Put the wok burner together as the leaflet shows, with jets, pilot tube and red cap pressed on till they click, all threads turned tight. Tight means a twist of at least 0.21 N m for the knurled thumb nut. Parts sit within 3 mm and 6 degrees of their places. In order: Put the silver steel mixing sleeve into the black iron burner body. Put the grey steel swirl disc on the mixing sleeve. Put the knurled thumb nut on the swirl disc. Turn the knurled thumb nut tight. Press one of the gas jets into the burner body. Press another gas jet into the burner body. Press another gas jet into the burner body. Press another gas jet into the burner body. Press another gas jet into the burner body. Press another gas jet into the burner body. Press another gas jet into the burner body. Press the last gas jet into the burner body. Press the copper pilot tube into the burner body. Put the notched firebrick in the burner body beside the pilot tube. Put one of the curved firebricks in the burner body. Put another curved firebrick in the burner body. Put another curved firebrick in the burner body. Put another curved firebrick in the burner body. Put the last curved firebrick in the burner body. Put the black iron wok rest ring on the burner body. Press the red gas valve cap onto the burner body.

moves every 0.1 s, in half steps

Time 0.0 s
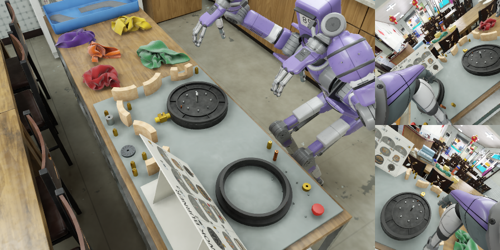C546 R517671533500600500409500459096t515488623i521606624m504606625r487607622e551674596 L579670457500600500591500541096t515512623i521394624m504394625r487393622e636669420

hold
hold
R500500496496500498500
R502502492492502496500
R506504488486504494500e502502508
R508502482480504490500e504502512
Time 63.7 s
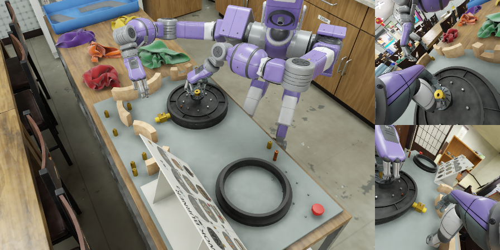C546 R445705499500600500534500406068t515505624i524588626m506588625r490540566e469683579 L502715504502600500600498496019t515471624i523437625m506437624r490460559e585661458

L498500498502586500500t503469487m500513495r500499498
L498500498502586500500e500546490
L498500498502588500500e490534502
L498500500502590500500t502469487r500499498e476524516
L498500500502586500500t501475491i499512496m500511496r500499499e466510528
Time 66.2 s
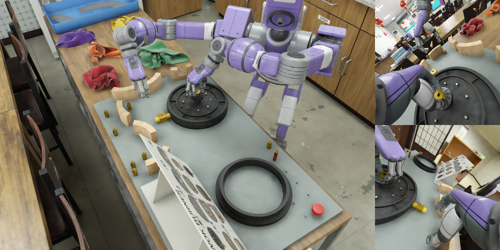C546 R445705499500600500534500406068t515505624i524588626m506588625r490540566e469684579 L502715503501600500595499532018t514471624i523437625m506439625r490460563e581658462

L498500502502560498500t505467487i498515495m500514494r500500497
L500500502502578500500e528532466
L500500502502586500500r500500497
L500500502500586500500
L500500502500588500500r500499497e498540494
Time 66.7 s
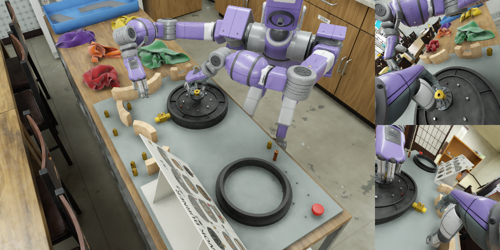C546 R445705499500600500534500406068t515505624i524588626m506588625r490540566e469684579 L501714503502600500592498460018t514471624i523437625m506439625r490460559e586668455

L502502502500588500500e484524508
L502502502500588500500e472518520
L502500502502576500500t502478493i499510497m500509496e468508526
L502500502502550500500t500495499i500502499m500502499r500500501
L502500502500522500500t500501500i500499500m500499500
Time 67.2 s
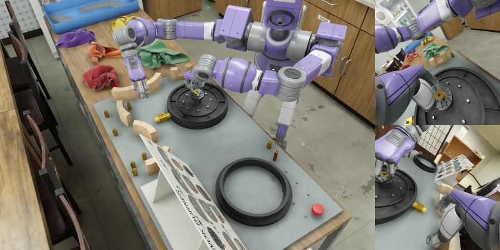C546 R445705499500600500534500406068t515505624i524588626m506588625r490540566e469683579 L501714504501600500551500414019t514471625i524437625m506438625r490459557e580672459

L502500500498500500500t500501500i500498500m500499500
L502500500498478500500t500501500i500498500m500498500
L500502498498444500500t501501500i500497500m500498500e530458480
L500500500498418500500t501506500i500494500m500492500r500501502
L502498500500414500500t502506499r500501505
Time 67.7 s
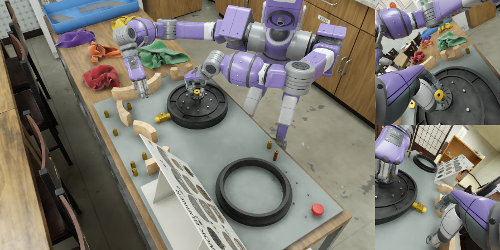C546 R445705499500600500534500406068t515505624i524588626m506588625r490540566e469683579 L501715504501600499582498443030t515476625i523431625m506432625r490460559e585664457

L502500500502418500500t501504499m500494500r500501506e520426510
L500502500500420500500t500501500r500500505e504462512
L500500502500418500500t500499500e488504508
L500498500500416500500t500493500i500506500m500506500r500499502e474528510
L498498498500410500500t500488500i500511500m500512500e466514524
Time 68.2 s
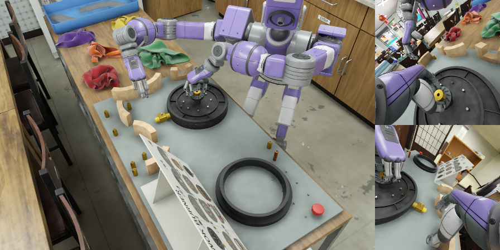C546 R445705499500600500534500406068t515505624i524588626m506588625r490540566e469683579 L502715503502600500599498517030t515476624i524431625m506431625r490460566e585657459

L498498500500426502500t500488500i500512500m500512500
L498500502500464502500t500498499i500501499m500501499
Lt503487496i499505498m500503497r500500498
Lt505474490i498509495m499509494r500500497
L500500500t506469487i498514495m499512494
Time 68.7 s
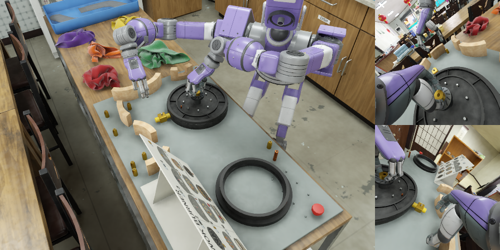C546 R445705499500600500534500406068t515505624i524588626m506588625r490540566e469683579 L502715504501600501591499541019t514471624i524436625m506437624r490459564e581657463

L498498500498508500500t506471488r500500497
L498498500500522500500t506470488i498516495m500513495r500500497
L498498500500544500500
L498498500500568498500r500500497
L498500502502582498500
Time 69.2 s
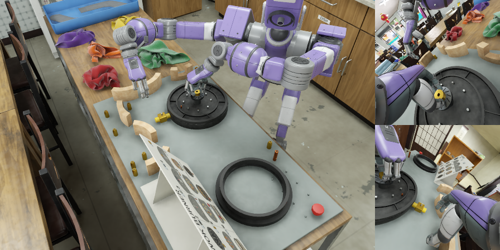C546 R445705499500600500534500406068t515505624i524588626m506588625r490540566e469683579 L502715503502600500600498502018t515470624i525437625m506438624r490459560e584660459

L500500502502586500500m499512495r500499497
L500500502502588500500
L500500502500586500500e494538498
L500500500500588500500r499499498e480524512
L500500500500588500500e470512524
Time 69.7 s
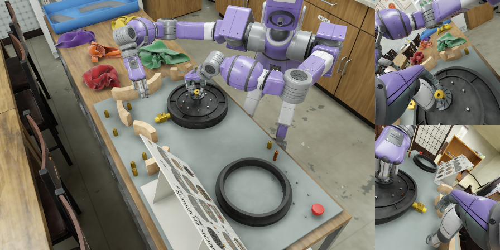C546 R445705499500600500534500406068t515505624i524588626m506588625r490540566e469683579 L501715503502600500570499429018t515470624i525436625m505438624r490458557e584672456

L500500502500572500500t502484495i498508498m500506498r500500499e468504528
L502500502500542502500t499500500i500501500m500501500r501501501
Lt499501500i500499500m500499500
L500500500500494500500t499501500i500499500m500498500
L500500498498466498500t500501500i500498500m500497500
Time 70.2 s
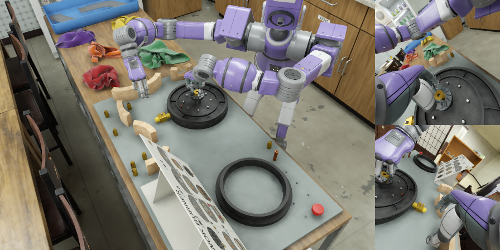C546 R445705499500600500534500406068t515505624i524588626m506588625r490540566e469683579 L501715504501600500554499416023t515473624i525435625m505437625r491459557e580673459

L500500498498434498500t500502500i500497500m500497500e536450478
L500500500500418500500t500506500i500494500m500494500r500501504
L502500500500418502500i499495500m501494500r500501506
L502500502500420500500t500503500e514442508
L502500502500418500500r499500505e498482508
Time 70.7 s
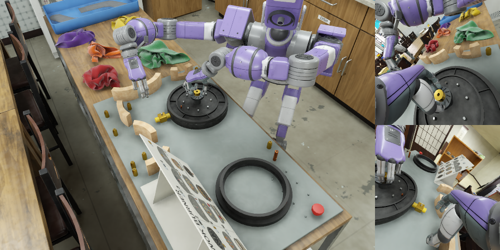C546 R445705499500600500534500406068t515505624i524588626m506588625r490540566e469683579 L502715504502600499597498474034t514478624i524429626m506430625r491460563e587657457

L500500502500414500500t501496500i500503500m500501501r499500504e482518508
L498498500500410502500t501491500i500509500m500507501
L496498498500410502500t501488500i500513500m500511500r500500501
L498498500500440502500t500497499i500502499m500502499
L500500500500476500500t501489497i499503498m500503498r500500498
